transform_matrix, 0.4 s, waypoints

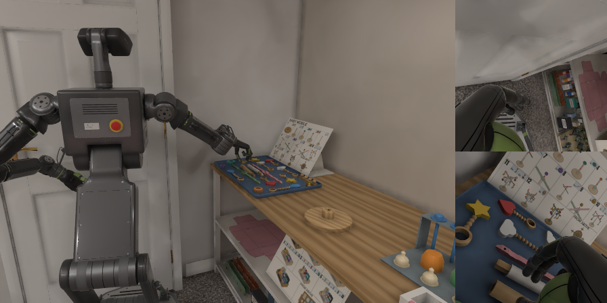R 464 -633 867, 2 -15 -99, 16 -98 15, 26, tips 15 26 124, 23 68 125, 6 67 125, -10 40 66, -21 39 60. L 204 139 848, -33 -88 -33, -77 5 64, 96, tips 15 12 123, 21 -106 124, 4 -106 125, -13 -107 122, -28 -104 102. Base. Camera -1196 -293 1383, 95 -14 -27, -14 -99 0
right matrix: 0.987 0.161 0.018 0.464 0.162 -0.976 -0.146 -0.633 -0.006 0.147 -0.989 0.867; gripper: 0.026; thumb: 0.015 0.026 0.124; index: 0.023 0.068 0.125; middle: 0.006 0.067 0.125; ring: -0.010 0.040 0.066; little: -0.021 0.039 0.060
left matrix: 0.545 -0.770 -0.332 0.204 -0.469 0.049 -0.882 0.139 0.695 0.636 -0.335 0.848; gripper: 0.096; thumb: 0.015 0.012 0.123; index: 0.021 -0.106 0.124; middle: 0.004 -0.106 0.125; ring: -0.013 -0.107 0.122; little: -0.028 -0.104 0.102
base: 0.000 0.000 0.000

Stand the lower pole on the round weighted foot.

right matrix: 0.986 0.164 0.035 0.464 0.168 -0.975 -0.146 -0.633 0.010 0.149 -0.989 0.823; thumb: 0.015 0.027 0.124; ring: -0.010 0.040 0.065
left matrix: 0.543 -0.772 -0.332 0.204 -0.469 0.049 -0.882 0.139 0.696 0.634 -0.336 0.848
